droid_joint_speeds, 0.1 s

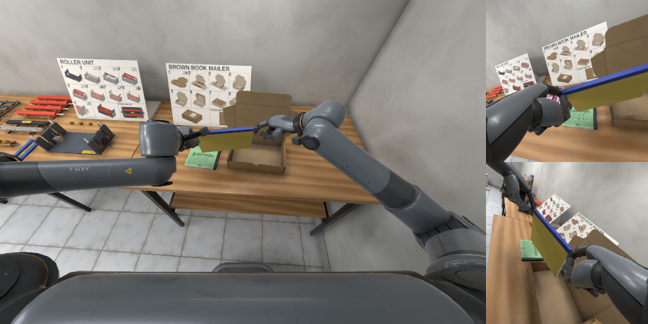R joints 22 50 -29 125 53 -60 18, 540 -96 198, 4 22 -98, 77 61 17, 0, tips 35 78 95, 29 109 120, 6 40 65, -13 37 60. L joints 54 82 -74 143 30 -73 115, 493 161 207, 10 -21 -97, -92 -40 -1, 0, tips 35 -78 94, 29 -108 121, 6 -40 65, -13 -37 59. Torso joints 702. Base. Head 0 54. Camera 124 0 647, 59 0 -81, 0 -100 0

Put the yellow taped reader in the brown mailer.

[0.01, -0.01, -0.01, -0.01, 0.00, 0.00, 0.00, 1.00, 0.000, 0.000, 0.000, 0.000, 0.000, 0.000, 0.000, 0.000, 0.000, 0.000, 0.000, 0.000, 0.00, 0.00, 0.00, -0.01, 0.01, 0.02, -0.01, 1.00, 0.000, 0.000, 0.000, 0.000, 0.000, 0.000, 0.000, 0.000, 0.000, 0.000, 0.000, 0.000, 0.000, 0.043, -0.001, -0.48, 0.00, 0.00]
